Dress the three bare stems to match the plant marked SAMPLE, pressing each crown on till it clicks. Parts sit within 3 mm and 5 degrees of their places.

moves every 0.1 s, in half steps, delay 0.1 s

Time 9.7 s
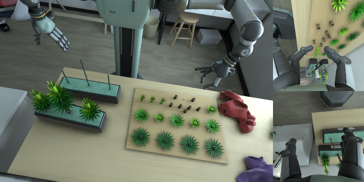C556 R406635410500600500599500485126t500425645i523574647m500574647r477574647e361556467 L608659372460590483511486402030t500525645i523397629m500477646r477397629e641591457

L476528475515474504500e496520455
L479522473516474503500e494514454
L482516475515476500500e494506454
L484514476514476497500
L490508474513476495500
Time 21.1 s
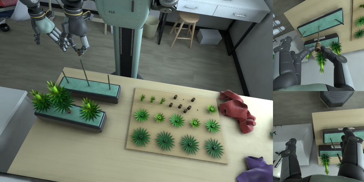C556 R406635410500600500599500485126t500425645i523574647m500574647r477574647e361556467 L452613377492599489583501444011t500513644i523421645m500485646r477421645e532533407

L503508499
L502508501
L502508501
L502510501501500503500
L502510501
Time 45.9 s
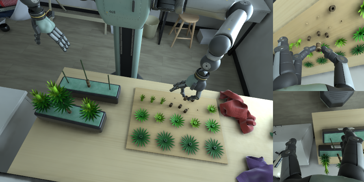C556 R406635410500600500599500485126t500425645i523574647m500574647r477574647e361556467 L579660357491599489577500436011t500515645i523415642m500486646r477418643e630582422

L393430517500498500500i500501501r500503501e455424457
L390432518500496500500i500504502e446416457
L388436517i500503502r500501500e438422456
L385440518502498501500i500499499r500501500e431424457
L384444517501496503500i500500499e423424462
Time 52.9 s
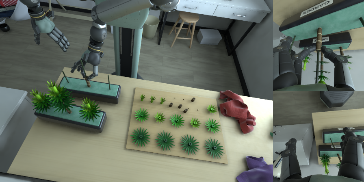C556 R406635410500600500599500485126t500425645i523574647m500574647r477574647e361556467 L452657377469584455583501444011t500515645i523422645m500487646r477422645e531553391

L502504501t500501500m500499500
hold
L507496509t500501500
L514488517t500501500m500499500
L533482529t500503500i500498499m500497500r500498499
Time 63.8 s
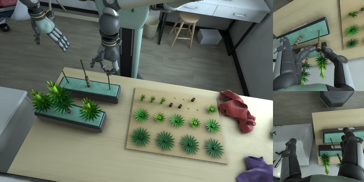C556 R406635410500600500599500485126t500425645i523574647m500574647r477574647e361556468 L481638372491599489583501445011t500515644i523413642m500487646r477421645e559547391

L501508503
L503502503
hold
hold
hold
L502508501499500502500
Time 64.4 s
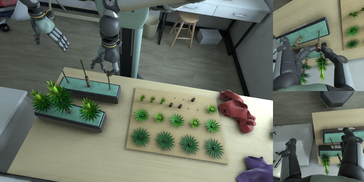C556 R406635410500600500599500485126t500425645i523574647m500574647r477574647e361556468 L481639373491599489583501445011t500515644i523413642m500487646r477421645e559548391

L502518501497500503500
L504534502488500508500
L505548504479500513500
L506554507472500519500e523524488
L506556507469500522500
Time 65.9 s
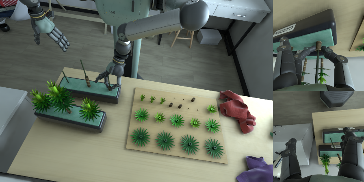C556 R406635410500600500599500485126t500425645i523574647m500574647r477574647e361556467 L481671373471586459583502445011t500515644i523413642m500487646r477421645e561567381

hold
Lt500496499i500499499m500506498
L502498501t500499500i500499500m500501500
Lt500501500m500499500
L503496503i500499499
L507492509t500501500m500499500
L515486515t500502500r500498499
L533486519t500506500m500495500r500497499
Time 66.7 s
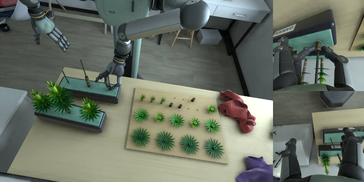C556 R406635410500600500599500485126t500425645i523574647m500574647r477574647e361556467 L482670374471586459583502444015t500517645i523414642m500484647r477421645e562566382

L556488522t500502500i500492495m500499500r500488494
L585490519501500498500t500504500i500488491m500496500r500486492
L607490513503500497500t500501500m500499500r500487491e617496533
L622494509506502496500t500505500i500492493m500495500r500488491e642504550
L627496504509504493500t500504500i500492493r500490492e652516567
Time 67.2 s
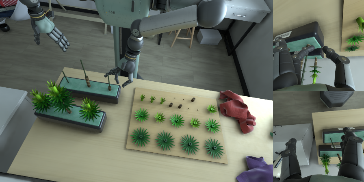C556 R406635410501600500599499485126t500425645i523574647m500574647r477574647e361556468 L503667378472587460583501444022t500521645i523406636m500481647r477407636e589565389

L629498499510504491500i500493494r500493495e645528582
L628500496511504490500i500494495r500496497e641550593
L627504494513504490500i500495495e624564601
L628506492513504490500i500496496e602568603
L631508489512504488500i500496497
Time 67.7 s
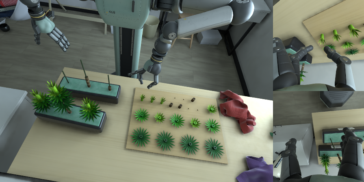C556 R406635410501600500599500485126t500425645i523574647m500574647r477574647e361556468 L537668377477593471580501441030t500524645i523400632m500477647r477397629e625579415

L631510489512504488500i500498498
L627512487512504488500i500496496
L628512485512504488500i500498498
L626516485512504488500
L626520485512504488500
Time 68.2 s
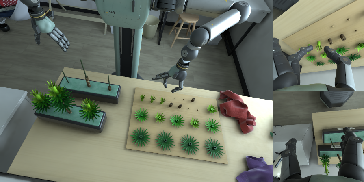C556 R406635410500600500599500485126t500425645i523574647m500574647r477574647e361556467 L572671373485597482578500437030t500525645i523398629m500477647r477398630e637591435

L624522486510504491500
L614524488508502492500
L595526493
L574526495
L549518497499500497500
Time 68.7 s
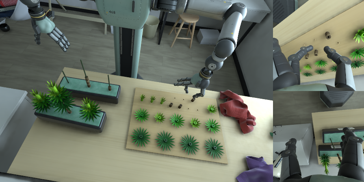C556 R407635410500600500599500485126t500425645i523574647m500574647r477574647e361556467 L602678369490599490576501435030t500525645i523397629m500477647r477398630e639595443

L529512499
L512504498
L502500501
hold
hold
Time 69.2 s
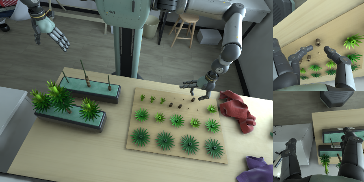C556 R406635410500600500599500485126t500425645i523574647m500574647r477574647e361556467 L608681369491599489576500435030t500525645i523397629m500477647r477398630e639596444

hold
hold
L495498502
hold
hold
hold
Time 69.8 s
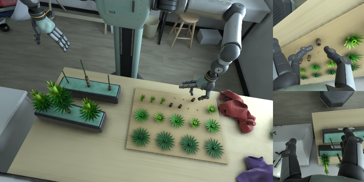C556 R406635410500600500599500485126t500425645i523574647m500574647r477574647e361556467 L607681369491599489576500435030t500525645i523397629m500477647r477398630e639596443

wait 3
L497504501
L497514501
L497524501
L499528502t500498500m500502500
L500522500t500495500m500505500
L501514503m500505500
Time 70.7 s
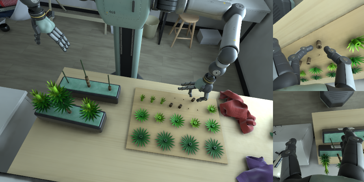C556 R406635410500600500599500485126t500425645i523574647m500574647r477574647e361556467 L607686369491599490576500435028t500524645i523397629m500478647r477398630e639596442

Lt500495500m500505500
L499500502t500495500m500505500
Lt500495500m500505500
L499500502t500495500m500505500
Lt500495500m500506500
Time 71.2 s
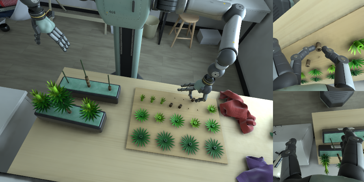C556 R406635410500600500599500485126t500425645i523574647m500574647r477574647e361556467 L607688369491599489576500435014t500517645i523397629m500485647r477398630e639596442

Lt500498499m500504498
Lt500495498i500504503m500509496r500502501
Lt500492496i500506505m500513494r500505505
Li500506505r500508507
Lt500491497i500506505m500513495r500507506
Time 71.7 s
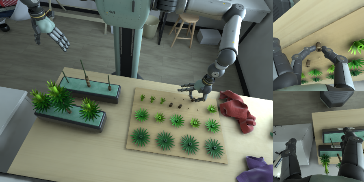C556 R406635410500600500599500485126t500425645i523574647m500574647r477574647e361556467 L607688369491599489576500435011t500515645i523401632m500487646r477402633e639596442

L499492502500502500500t500492497i500506505r500506505
L501482503i500507505r500505504
L493468501i500507504
L480452502i500507504r500502502
L455440503i500507504
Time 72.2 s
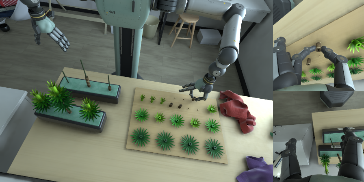C556 R407635410500600500599500485126t500425645i523574647m500574647r477574647e361556467 L606683369491599490576500434011t500515645i523411639m500487646r477410640e639595442

L427432503i500507504
L405434503i500507504r500502501
L390436503
L385440505i500504502r500503502
L382444506500498500500i500503501r500503502e463448425
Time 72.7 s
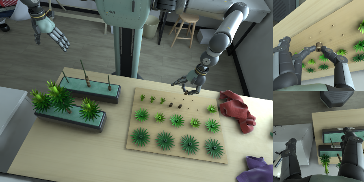C556 R406635410500600500599500485126t500425645i523574647m500574647r477574647e361556467 L583666369491599489576500434011t500515645i523420644m500487646r477413641e635588431

L380448505e453426423
L380448505e443416425
L382450506e433412432
L382454506e423420432
L383456504499498502500e417432436
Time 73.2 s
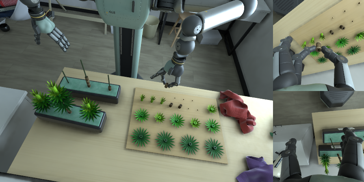C556 R406635410500600500599500485126t500425645i523574647m500574647r477574647e361556467 L551653371492599489576499435011t500515645i523422645m500487646r477415643e618567411

L378456504
L380458505
L380458505
L378460504e393456456
L378462506502498501500e387460464
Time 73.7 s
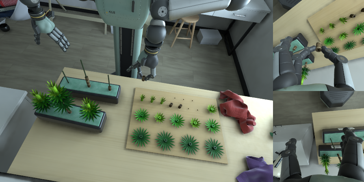C556 R406635410500600500599500485126t500425645i523574647m500574647r477574647e361556467 L519642372492599488577499436011t500515645i523422645m500487646r477416643e591552397

L382466506e390468472
L387470506
L398476504
L418484504
L444492504
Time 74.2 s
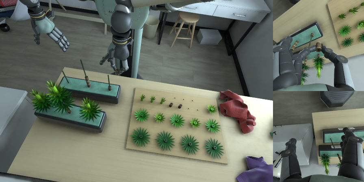C556 R406635410500600500599500485126t500425645i523574647m500574647r477574647e361556468 L488634373493599489578499437011t500515645i523422645m500487646r477416643e563546392

L468500504
L484504502
hold
hold
hold
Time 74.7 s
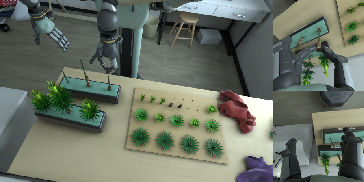C556 R406635410500600500599500485126t500425645i523574647m500574647r477574647e361556467 L481634373492599489578499437011t500515645i523422645m500487646r477416643e559547391

hold
hold
L506498502
hold
L506500502
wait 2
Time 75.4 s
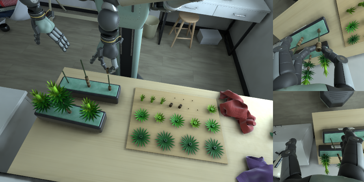C556 R406635410500600500599500485126t500425645i523574647m500574647r477574647e361556468 L481635373492599489578499437011t500515645i523422645m500487646r477416643e559547391

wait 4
L502500501499500502500
L502504496
L502506496500500504500
L503508499
L504510502501500503500
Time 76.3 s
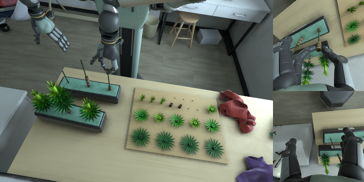C556 R406635410500600500599500485126t500425645i523574647m500574647r477574647e361556468 L481636372490599489578501437011t500515645i523422645m500487646r477416643e561549390

L502510501
L502510501e498502499
L501510503
L503508503
hold
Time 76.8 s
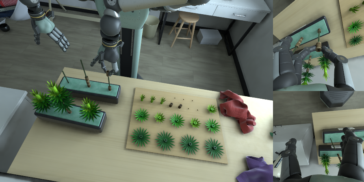C556 R406635410500600500599500485126t500425645i523574647m500574647r477574647e361556468 L481639372490599489578501437011t500515645i523422645m500487646r477416643e561550390

hold
hold
L502506501
L502516501
L501532503
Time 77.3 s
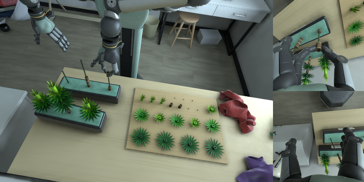C556 R406635410500600500599500485126t500425645i523574647m500574647r477574647e361556468 L481641372490599489578501437011t500515645i523422645m500487646r477416643e560551389

L503546503
L504556502
L504558502
L502554501
L502550501e490526487
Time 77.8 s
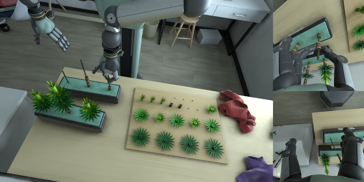C556 R406635410500600500599500485126t500425645i523574647m500574647r477574647e361556468 L481655372490599490577502437011t500515645i523422645m500487646r477416643e559559384

L502542501e491520490
L501532503e495518491
L504522502e496514494
L504512502
hold
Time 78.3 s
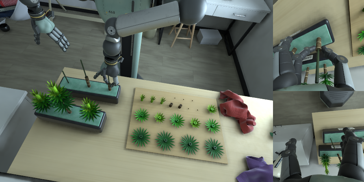C556 R406635410500600500599500485126t500425645i523574647m500574647r477574647e361556468 L481664372490599490578502437011t500515645i523422645m500487646r477416643e557563383

L501500503
hold
hold
L502498501t500494498m500510497r500499499
L502496501t500498499m500503499r500499500
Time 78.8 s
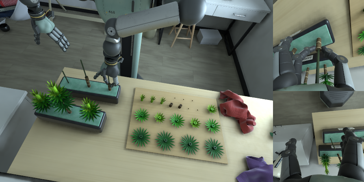C556 R406635410500600500599500485126t500425645i523574647m500574647r477574647e361556468 L481664372489599489577502437011t500515645i523422645m500487646r477416643e557563383

Lt500501500m500499500r500499500
L503496503r500501500
L508492508t500501500
L516488513t500501500m500500499r500499500
L532488516t500503500m500497500r500495497
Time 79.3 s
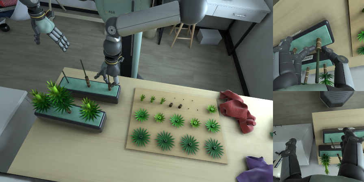C556 R406635410501600500599500485126t500425645i523574647m500574647r477574647e361556468 L482662374489599489577501437014t500517645i523422645m500485647r477419645e559562383

L553488514t500502500i500495498m500498500r500495497
L579492503t500505500i500487493m500495500r500493495
L600496491t500502500i500486492m500498500r500492495e596500520
L612500476499498502500i500487492r500487490e607504529
L617500465497498503500i500488491r500488490e611510537
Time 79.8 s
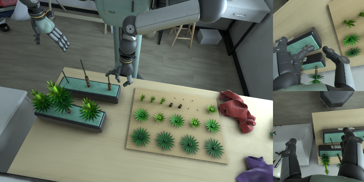C556 R406635410501600500599500485126t500425645i523574647m500574647r477574647e361556468 L504661372489599489578502437022t500520645i523409638m500481646r477407637e581562388

L619504455495498502500i500490493e608518542
L615506451495496502500i500492494r500494495e597524544
L612508446495496502500e589528547
L612510442493496501500e580530547
L609510440492496503500e567528546
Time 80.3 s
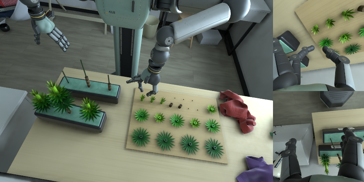C556 R406635410501600500599500485126t500425645i523574647m500574647r477574647e361556468 L535663357486598484579501439022t500520645i523398629m500481646r477397629e608568400

L607510437494496504500
L606512437495496502500e549542534
L604514436493496501500e543544532
L605514434492496503500e532534527
L604514431492496503500e519522517
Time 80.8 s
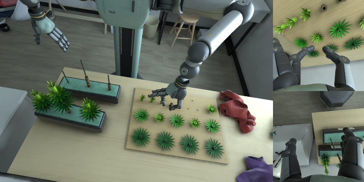C556 R406635410500600500599500485126t500425645i523574647m500574647r477574647e361556468 L563667339483596478581501442022t500520645i523398629m500481646r477397629e621578410

L603516433492496503500e511518509
L601516432493496501500e504522500
L601518432493496501500e498526490
L599520432492496503500
L597522431492496503500
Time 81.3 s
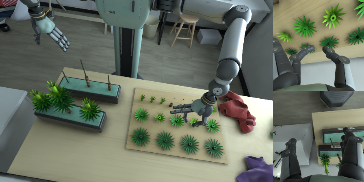C556 R406635410500600500599500485126t500425645i523574647m500574647r477574647e361556468 L591672319480594472583501444022t500520645i523398629m500481646r477397629e622584410

L596524433495496502500
L594524434496498500500
L588526438496498500500
L572524448
L558524462
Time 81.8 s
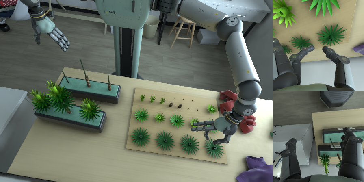C556 R406635410500600500599500485126t500425645i523574647m500574647r477574647e361556468 L614680302479593469584501446022t500520645i523398629m500481646r477397629e609591396

L538516477
L523510488
hold
hold
hold
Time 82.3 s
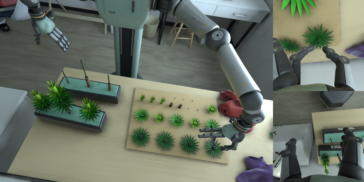C556 R406635410500600500599500485126t500425645i523574647m500574647r477574647e361556468 L620683298479593469584500446022t500520645i523398629m500481646r477397629e601597390

hold
hold
L495498502
L494496504
hold
hold
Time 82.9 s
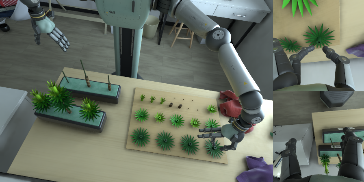C556 R406635410500600500599500485126t500425645i523574647m500574647r477574647e361556468 L620682297480593468584500446022t500520645i523398629m500481646r477397629e602597391

hold
hold
hold
L498498504
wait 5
L500504504
L499514506
L499522506
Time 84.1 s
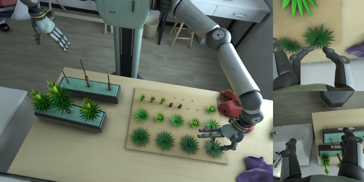C556 R406635410500600500599500485126t500425645i523574647m500574647r477574647e361556468 L620684298480593469584500446022t500520645i523398629m500481646r477397629e602598391

L500526504t500499500m500501500
L500522504t500495500m500505500
L498514504
Lt500495500m500505500
L498500504t500495500m500505500
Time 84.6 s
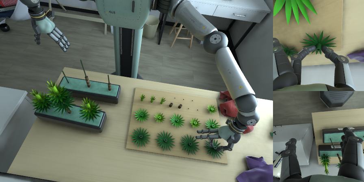C556 R406635410500600500599500485126t500425645i523574647m500574647r477574647e361556468 L620690298479593469584500446013t500517645i523398629m500485647r477397629e601601390

Lt500501500m500502500
Lt500498499m500505498r500501501
Lt500495498i500503502m500510496r500505505
Lt500491496i500507506m500513494r500506505
L498496504r500506505
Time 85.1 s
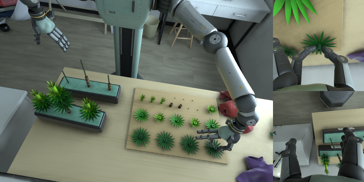C556 R406635410500600500599500485126t500425645i523574647m500574647r477574647e361556468 L620690298480593469584500446010t500516645i523401632m500487646r477401632e601602390

L499486502499502497500t500491497i500506505m500512495r500506505
L498472504i500506505r500506505
L487456510500500500500i500506505r500507505
L468442519
L443434532e557456544
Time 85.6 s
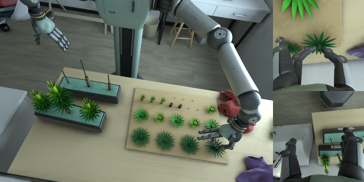C556 R406635410500600500599500485126t500425645i523574647m500574647r477574647e361556468 L617681299480593468584500446010t500515645i523410639m500487646r477410639e607594394

L422432545i500502501r500504502e561464555
L409432550500502500500i500503502r500504502e551466553
L401436553502504501500i500503502r500505503
L393440556502504501500i500504502r500505503
L390442557i500501501
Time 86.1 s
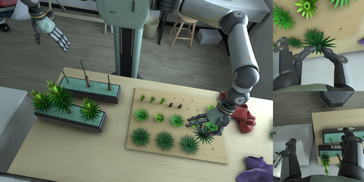C556 R406635410500600500599500485126t500425645i523574647m500574647r477574647e361556468 L593664313480593468583499444010t500515645i523414642m500487646r477416643e621585408

L392448558502504501500i500501500
L392450558i500501501r500501500e501474507
L392454558502504501500i500498499e496472500
L390454557e489478491
L392456558502504501500r500502501e483478484
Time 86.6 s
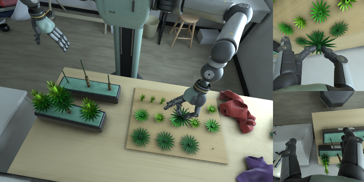C556 R406635410500600500599500485126t500425645i523574647m500574647r477574647e361556467 L564651328480593469582498442010t500515645i523414642m500487646r477419644e622580411

L390458559e478474480
L390460559500504500500e470468474
L389462561
L390462559502504501500
L390466559501504503500e444460463
